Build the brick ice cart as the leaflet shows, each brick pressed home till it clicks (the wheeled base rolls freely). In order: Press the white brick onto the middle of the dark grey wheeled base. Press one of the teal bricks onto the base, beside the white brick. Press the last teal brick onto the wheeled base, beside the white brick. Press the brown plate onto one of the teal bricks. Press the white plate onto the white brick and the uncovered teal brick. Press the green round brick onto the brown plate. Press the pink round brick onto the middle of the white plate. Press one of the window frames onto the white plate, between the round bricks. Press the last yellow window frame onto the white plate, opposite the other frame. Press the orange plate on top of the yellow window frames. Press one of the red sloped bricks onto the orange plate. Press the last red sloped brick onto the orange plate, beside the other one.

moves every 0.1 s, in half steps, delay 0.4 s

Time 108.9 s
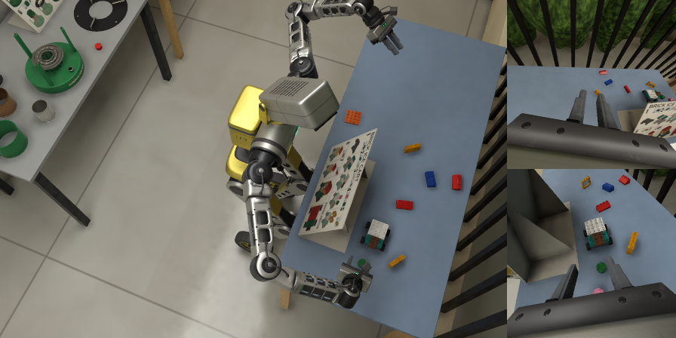C565 R579948361528565570593500463052e499887342 L619875537565558450439500421020e529882591

R503534500497492500500
R500520500
R500506500500500500500
hold
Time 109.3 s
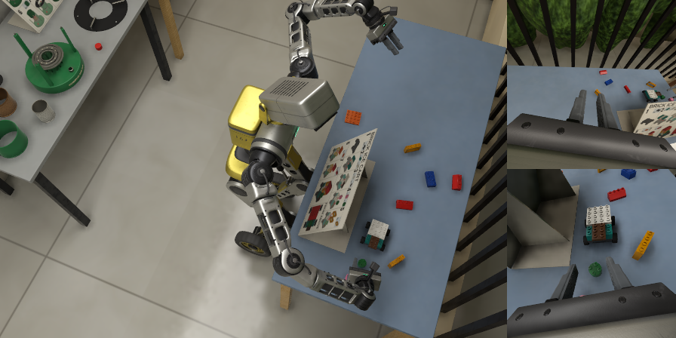C565 R584960363515567573598500479052e514895348 L619875537565558450439500421020e529882591

hold
R502510507
R505522513
R503530517
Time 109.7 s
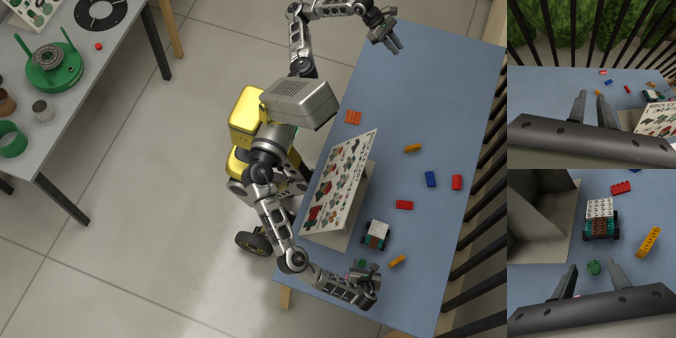C565 R583963363514567573598500481052e515896349 L619875537565558450439500421020e529882591

R503530514500502500500
R502524510
R502520504
R500516503
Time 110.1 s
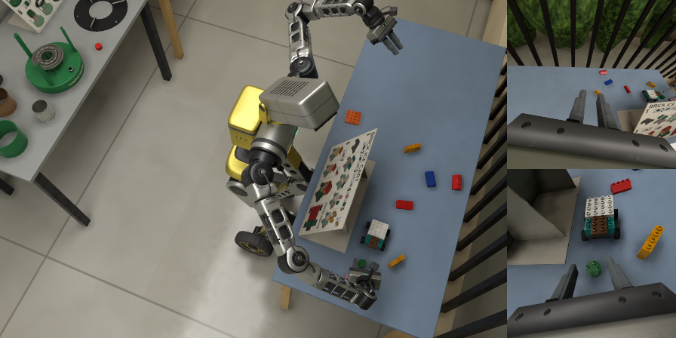C565 R584966365514567573598500481052e516898350 L619875537565558450439500421020e529882591

R500510503
R500504500
hold
hold
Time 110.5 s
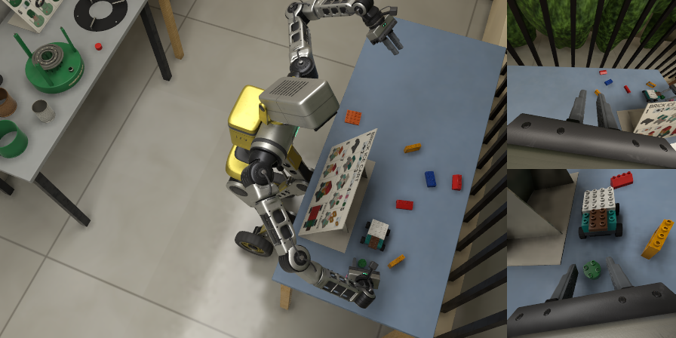C565 R584971366515567573598500480052e517901351 L619875537565558450439500421020e529882591

hold
R500500500500500500460
R500500500500500500460
R500500500500500500460
hold
R500492500
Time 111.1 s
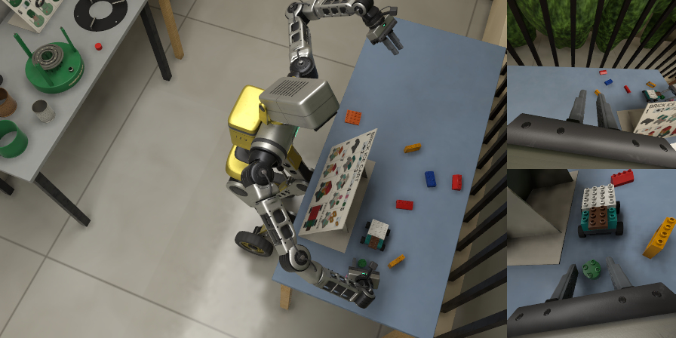C565 R584971366515567573598500480052e517901351 L619875537565558450439500421020e529882591

R500474500
R501454501500502500500
R503438506500508500500
R508436512500516500500e461458472
